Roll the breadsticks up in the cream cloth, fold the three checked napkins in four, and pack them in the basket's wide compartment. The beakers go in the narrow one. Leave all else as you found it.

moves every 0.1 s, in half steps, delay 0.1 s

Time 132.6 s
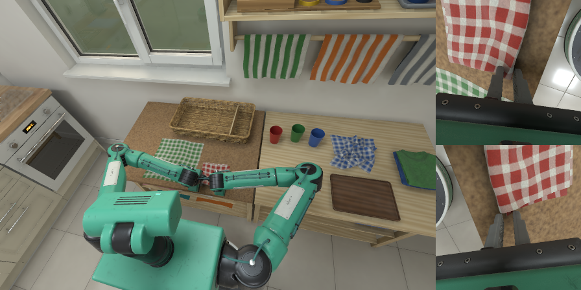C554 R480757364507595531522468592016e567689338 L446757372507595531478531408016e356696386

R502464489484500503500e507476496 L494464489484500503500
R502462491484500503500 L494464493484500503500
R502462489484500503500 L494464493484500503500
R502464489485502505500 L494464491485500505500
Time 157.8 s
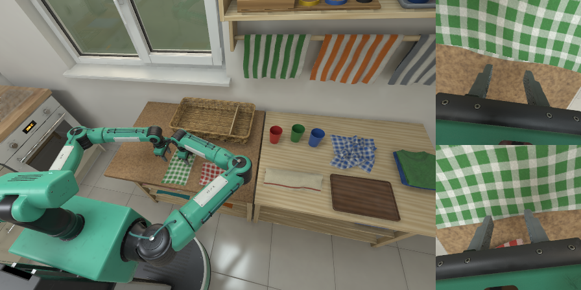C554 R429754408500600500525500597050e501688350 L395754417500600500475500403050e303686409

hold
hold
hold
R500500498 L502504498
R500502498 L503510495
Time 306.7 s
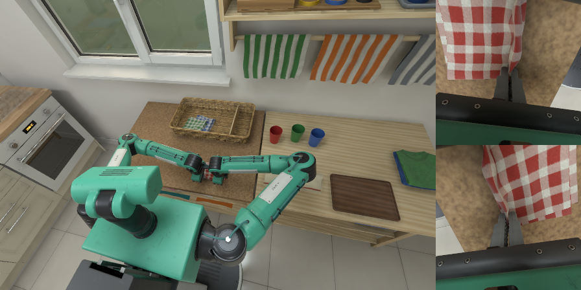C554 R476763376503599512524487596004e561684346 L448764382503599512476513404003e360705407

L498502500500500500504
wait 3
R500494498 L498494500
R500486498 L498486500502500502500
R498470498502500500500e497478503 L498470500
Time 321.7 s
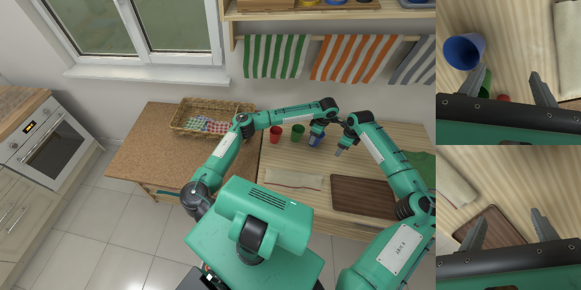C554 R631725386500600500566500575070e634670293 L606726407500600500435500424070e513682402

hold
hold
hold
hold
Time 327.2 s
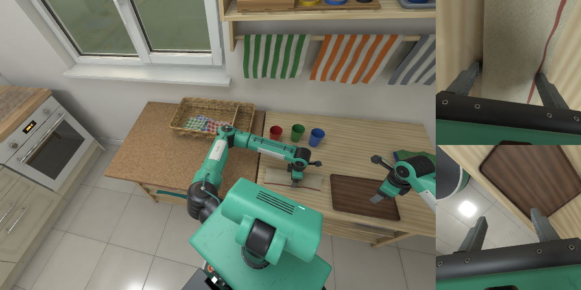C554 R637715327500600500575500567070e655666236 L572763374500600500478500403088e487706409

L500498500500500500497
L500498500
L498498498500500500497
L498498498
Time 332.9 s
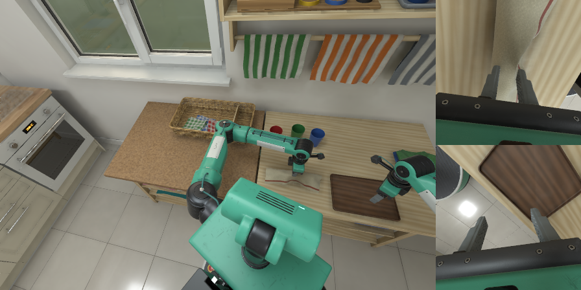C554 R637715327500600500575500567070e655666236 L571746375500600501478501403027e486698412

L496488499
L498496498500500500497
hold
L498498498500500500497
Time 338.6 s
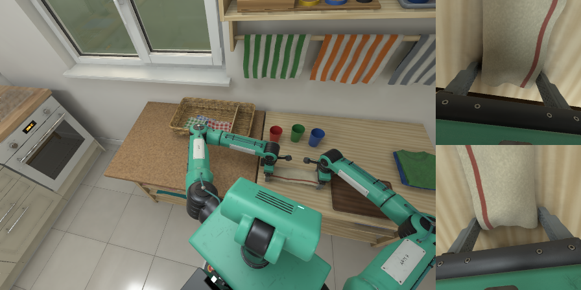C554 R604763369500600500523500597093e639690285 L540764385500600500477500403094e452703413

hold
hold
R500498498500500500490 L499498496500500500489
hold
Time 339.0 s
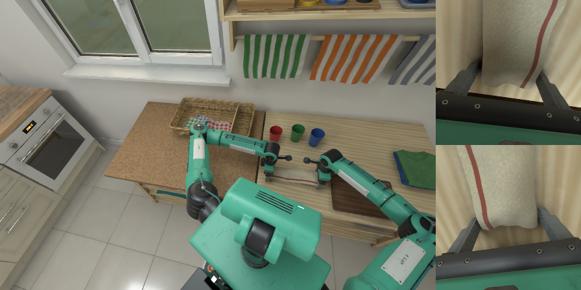C554 R604763369500600500523500597083e639690285 L541764384500600500477500403083e452703413

L500498498
R500498498500500500490 L500498498500500500489
hold
R498500498500500500497 L502498498
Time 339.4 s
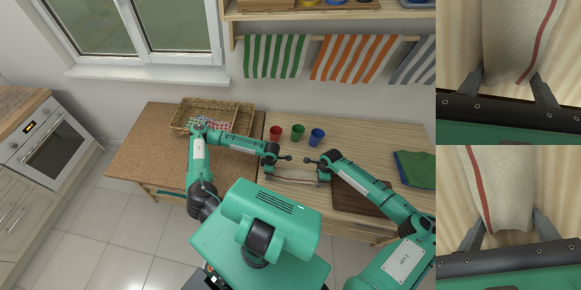C554 R604763369500600500523500597073e639690285 L541764384500600500477500403072e452703413

hold
hold
R501498496502500500490 L500498498500500500490
hold
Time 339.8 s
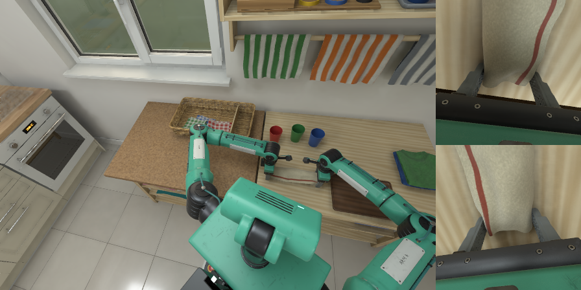C554 R604763369501600500523500597060e639690285 L541764384500600500477500403062e453703413

R500498498
hold
hold
hold
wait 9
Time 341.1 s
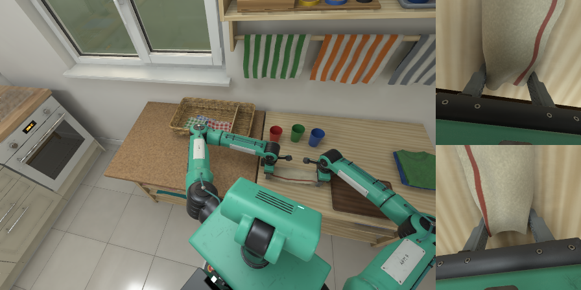C554 R604763369501600501523499597060e639690285 L541764384500600500477500403062e453703413

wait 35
R500498498500500500490 L500498498500500500490
hold
L502498498502500500497
hold
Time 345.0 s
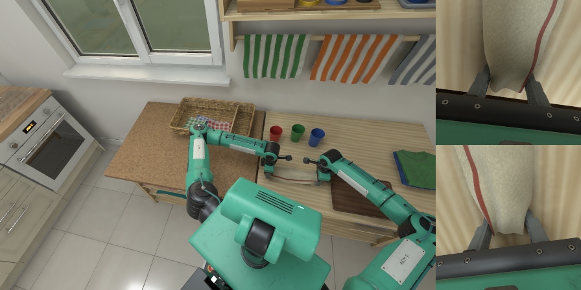C554 R603763369501600500523500597050e639690285 L541764384500600500477500403049e453703413

hold
R500498498500500500490 L500498498500500500490
hold
hold
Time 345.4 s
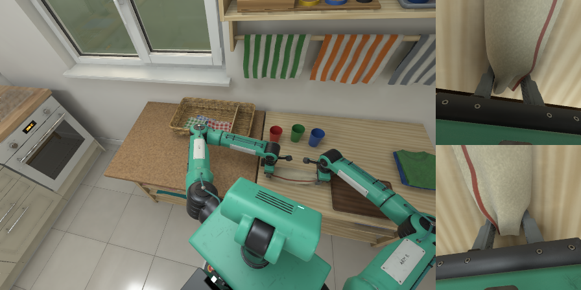C554 R603763369501600500523500597040e639690285 L541764384500600500477500403039e453703413

hold
hold
hold
hold
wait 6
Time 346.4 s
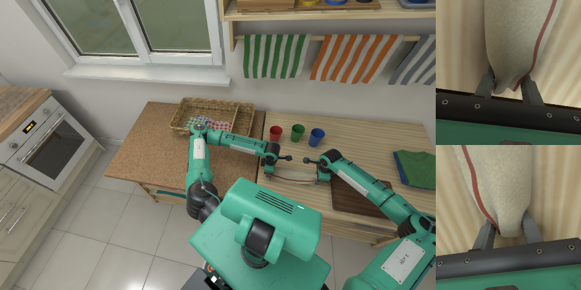C554 R603763369501600500523500597040e639690285 L541764384500600500477500403039e453703413

hold
hold
hold
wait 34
R500498498500500500490 L500498498500500500490
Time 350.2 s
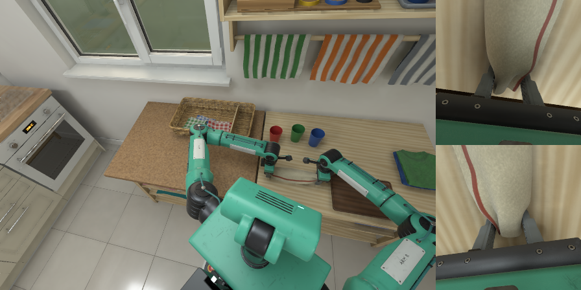C554 R603763369501600500523500597040e639690285 L541764384500600500477500403039e453703413

hold
L502500498
R497498497500500500497
hold
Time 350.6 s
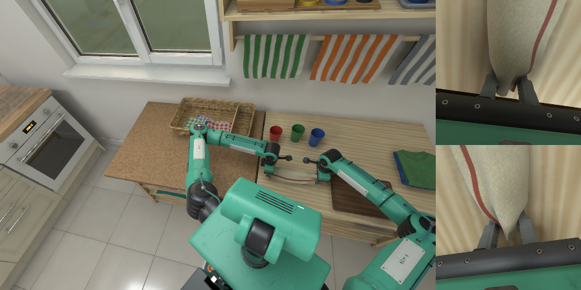C554 R603763369501600500523500597028e639690285 L541764384500600500477500403029e453703413

hold
R502498498500500500490 L502498498500500500490
hold
R500500498
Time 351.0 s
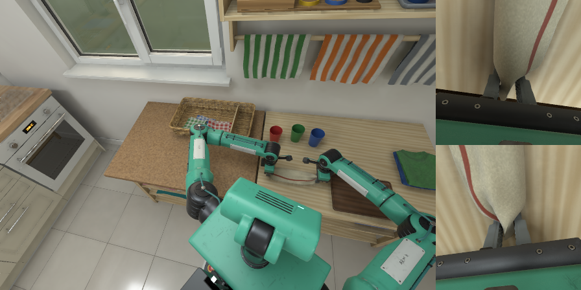C554 R603763369501600500523500597018e639690285 L541764384500600500477500403019e453703413

L500498498500500500497
hold
hold
R500498498500500502491 L500498498500500500492
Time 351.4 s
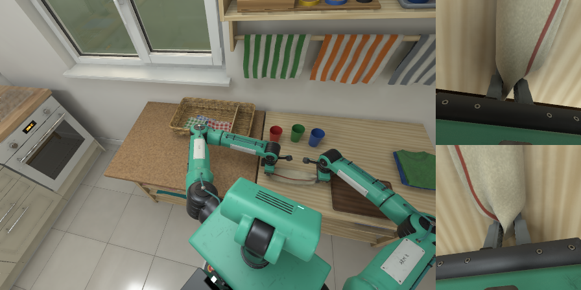C554 R603763369501600500523500597018e639690285 L541764384500600500477500403017e453703413

hold
L502500498
R498500498
hold
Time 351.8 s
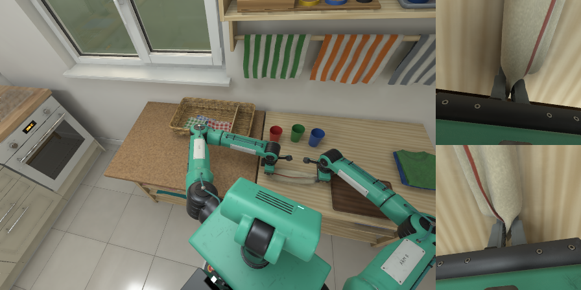C554 R603763369500600500523500597009e639690285 L541764384500600500477500403009e453703413

R498500498500500500495
R498500498500500500495
hold
hold
hold
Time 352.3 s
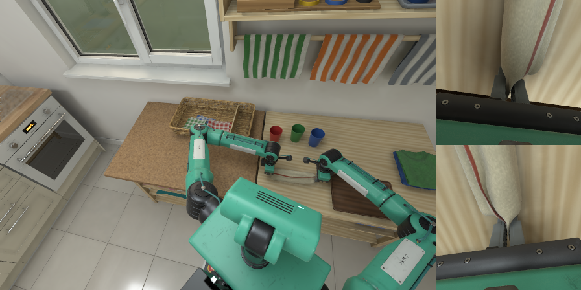C554 R603763369500600500523500597006e639690285 L541764384500600500477500403009e453703413

hold
hold
hold
hold
hold
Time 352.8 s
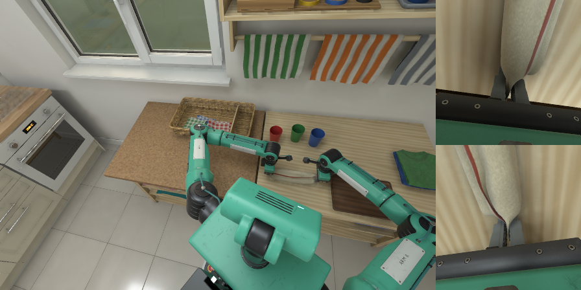C554 R603763369500600500523500597006e639690285 L541764384500600500477500403009e453703413

hold
hold
hold
hold
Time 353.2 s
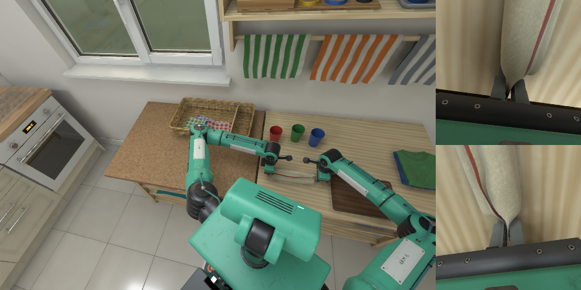C554 R603763369500600500523500597006e639690285 L541764384500600500477500403009e453703413

hold
hold
hold
hold
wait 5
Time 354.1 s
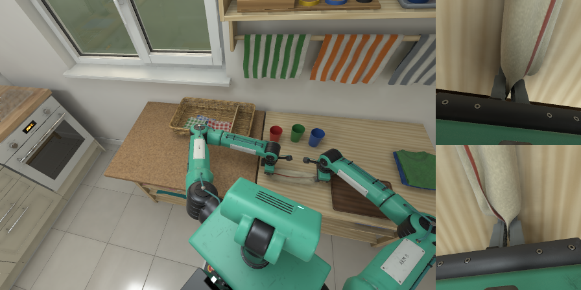C554 R603763369500600500523500597006e639690285 L541764384500600500477500403009e453703413

hold
hold
hold
hold
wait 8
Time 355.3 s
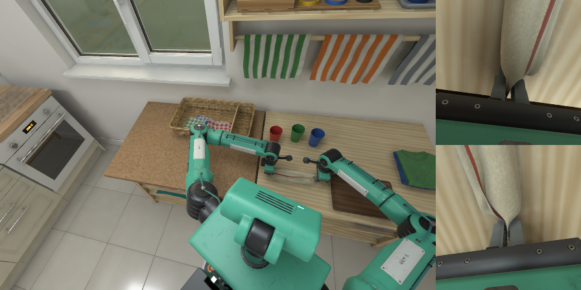C554 R603763369500600500523500597006e639690285 L541764384500600500477500403009e453703413

hold
hold
hold
hold
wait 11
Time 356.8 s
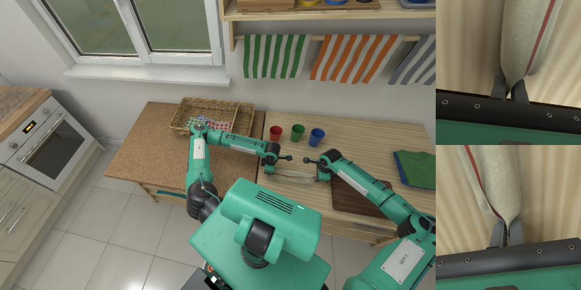C554 R603763369500600500523500597006e639690285 L541764384500600500477500403009e453703413

hold
L502498498500500500495
hold
hold
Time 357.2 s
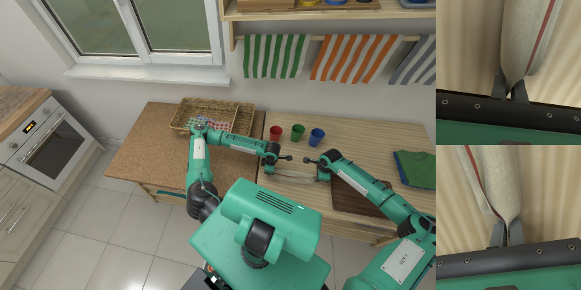C554 R603763369500600500523500597006e639690285 L541764384500600500477500403005e453703413

L502500498
hold
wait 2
R498494498 L502494498
R497488497 L501488496
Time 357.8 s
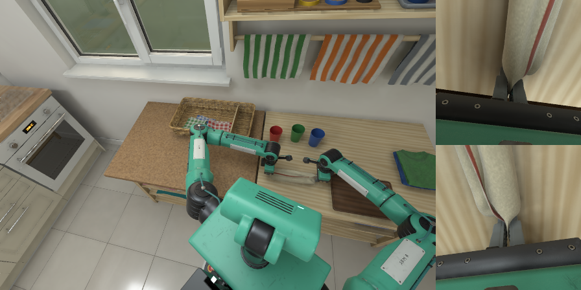C554 R603763369500600500523500597006e639690285 L541764384500600499477499403005e453703413

R497482497 L501480496
R497476497 L501476494
R497474497 L499474494
R497474497 L499474496
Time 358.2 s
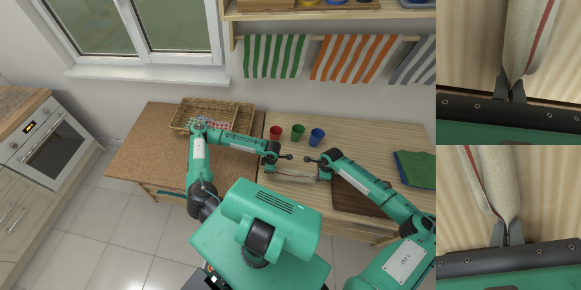C554 R603759368500600500523500597006e640688284 L541760384500600499477499403004e453701413

R497478497 L502478498
R499484496 L501484496
R500490498 L501490496
hold
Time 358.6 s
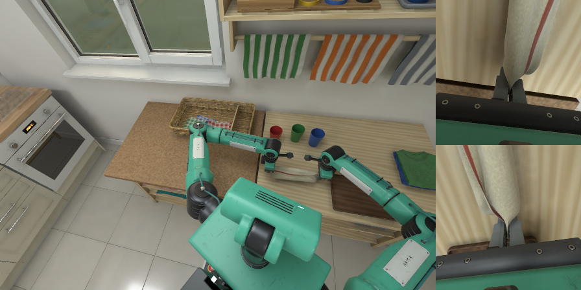C554 R603756368500600500523500597006e640686284 L541756384500600499477499403004e453700413

hold
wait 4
B500501501
hold
B499502501
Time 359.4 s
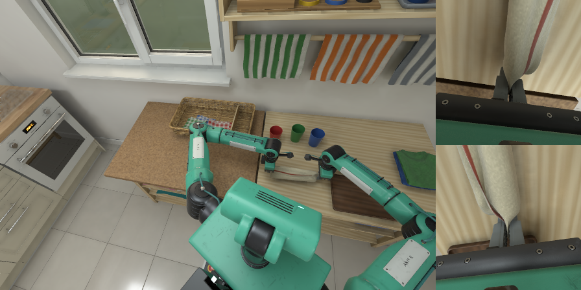C554 R603755368500600500523500597006e640686284 L540756384500600500477499403004e453700414

hold
R497498497 B499502501
B499503502
B499504502
